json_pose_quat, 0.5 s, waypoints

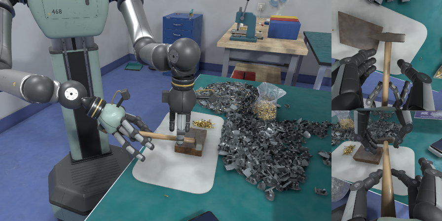R 657 112 95, 34 77 -54, 91 -40 -1, 14, tips 0 -16 145, 23 78 145, 0 15 146, -23 78 145. L 696 201 101, -2 -1 -100, 90 -43 -1, 49, tips 0 34 145, 23 -32 147, 0 -33 147, -23 -33 147. Camera 1235 -85 501, -81 36 -47, 40 92 1
{"right": {"position": [0.657, 0.112, 0.095], "rotation": [0.263, -0.736, -0.478, -0.399], "gripper": 0.014, "thumb": [0.000, -0.016, 0.145], "index": [0.023, 0.078, 0.145], "middle": [0.000, 0.015, 0.146], "ring": [-0.023, 0.078, 0.145]}, "left": {"position": [0.696, 0.201, 0.101], "rotation": [0.001, -0.846, -0.533, 0.010], "gripper": 0.049, "thumb": [0.000, 0.034, 0.145], "index": [0.023, -0.032, 0.147], "middle": [0.000, -0.033, 0.147], "ring": [-0.023, -0.033, 0.147]}}

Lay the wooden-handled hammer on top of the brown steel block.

{"right": {"rotation": [0.265, -0.735, -0.477, -0.402], "gripper": 0.000, "thumb": [0.000, 0.002, 0.137], "middle": [0.000, -0.012, 0.133]}, "left": {"position": [0.698, 0.212, 0.143], "rotation": [0.001, -0.851, -0.526, -0.005], "gripper": 0.050, "thumb": [0.000, 0.035, 0.145], "index": [0.023, -0.033, 0.147]}}
